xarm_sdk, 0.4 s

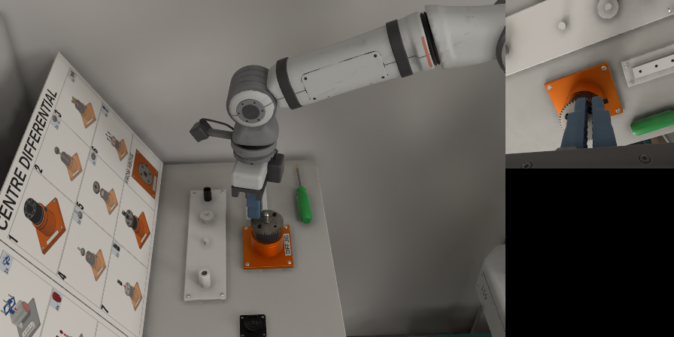R 602 -49 81, 0 0 -100, -23 -97 0, 5. Base. Camera 595 675 794, 1 -76 -65, -100 0 -2
arm.set_servo_cartesian([601.7, -48.5, 81.4, -179.9, -0.2, -13.1])
arm.set_gripper_position(37)
base.move(0.0, 0.0, 0.0)

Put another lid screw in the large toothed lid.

arm.set_servo_cartesian([597.8, -53.2, 80.1, -179.9, -0.2, -67.4])
arm.set_gripper_position(0)
base.move(0.1, 0.0, 0.0)
